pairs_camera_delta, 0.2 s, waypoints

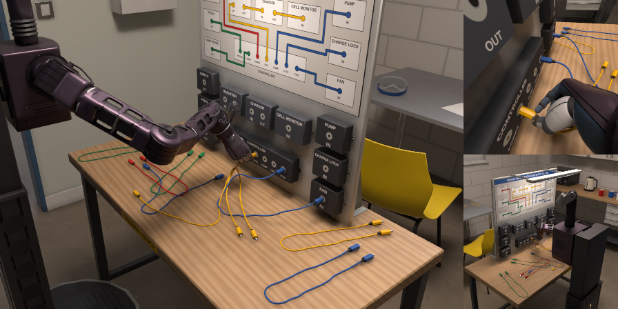R 53 3 1471, 32 40 86, 54 67 -51, 0, tips 11 30 103, 14 48 104, 6 36 60, -8 34 53, -18 33 47. Base. Camera 1568, 0 -89 -45

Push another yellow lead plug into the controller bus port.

position x=-6 y=+4 z=+1 rotation rx=-0.3 ry=+0.0 rz=-0.1 grip=+14 thumb thumb_x=+2 thumb_y=-9 thumb_z=+1 index index_x=-1 index_y=+9 index_z=+1 middle middle_x=+0 middle_y=+1 middle_z=+2 ring ring_x=+0 ring_y=+0 ring_z=+2 little little_x=+0 little_y=+0 little_z=+1 | base forward=+0 left=+0 turn_left=+0.0
